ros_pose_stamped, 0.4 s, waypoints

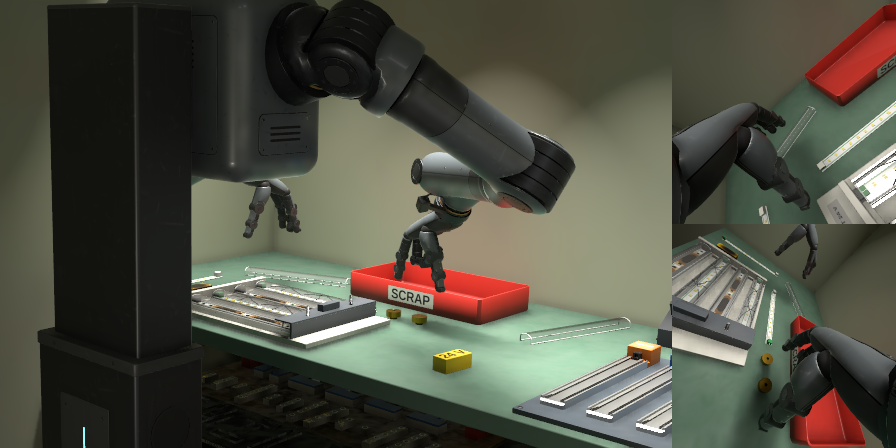R 532 -22 947, 0 0 -100, 35 94 0, 69, tips 17 -11 122, 29 105 124, 6 44 78, -13 40 66. L 540 362 986, 1 -1 -100, -100 10 -1, 96, tips 17 13 122, 29 -106 123, 6 -107 125, -18 -107 121. Base. Camera -890 -1035 1331, 75 64 -16, 65 -76 2
right_pose: {position: {x: 0.5321, y: -0.0224, z: 0.9468}, orientation: {x: -0.177, y: -0.984, z: 0.000, w: 0.000}}
right_gripper: {position: 0.0691}
right_thumb: {thumb_x: 0.0168, thumb_y: -0.0111, thumb_z: 0.1222}
right_index: {index_x: 0.0289, index_y: 0.1046, index_z: 0.1236}
right_middle: {middle_x: 0.0056, middle_y: 0.0444, middle_z: 0.0779}
right_ring: {ring_x: -0.0131, ring_y: 0.0403, ring_z: 0.0664}
left_pose: {position: {x: 0.5398, y: 0.3621, z: 0.9861}, orientation: {x: 0.671, y: -0.741, z: 0.005, w: 0.000}}
left_gripper: {position: 0.0960}
left_thumb: {thumb_x: 0.0169, thumb_y: 0.0127, thumb_z: 0.1220}
left_index: {index_x: 0.0291, index_y: -0.1060, index_z: 0.1235}
left_middle: {middle_x: 0.0056, middle_y: -0.1071, middle_z: 0.1245}
left_ring: {ring_x: -0.0180, ring_y: -0.1070, ring_z: 0.1210}
base: {forward: 0.0000, left: 0.0000, turn_left: 0.000}

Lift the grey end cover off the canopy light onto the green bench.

right_pose: {position: {x: 0.5310, y: -0.0214, z: 0.9492}, orientation: {x: -0.177, y: -0.984, z: 0.000, w: 0.000}}
right_gripper: {position: 0.0685}
right_thumb: {thumb_x: 0.0168, thumb_y: -0.0069, thumb_z: 0.1227}
right_index: {index_x: 0.0284, index_y: 0.1030, index_z: 0.1248}
right_middle: {middle_x: 0.0056, middle_y: 0.0437, middle_z: 0.0752}
right_ring: {ring_x: -0.0132, ring_y: 0.0402, ring_z: 0.0664}
left_pose: {position: {x: 0.5398, y: 0.3623, z: 0.9860}, orientation: {x: 0.671, y: -0.741, z: 0.005, w: 0.000}}
left_thumb: {thumb_x: 0.0168, thumb_y: 0.0126, thumb_z: 0.1220}
left_middle: {middle_x: 0.0056, middle_y: -0.1069, middle_z: 0.1246}
base: {forward: -0.0001, left: 0.0000, turn_left: 0.000}
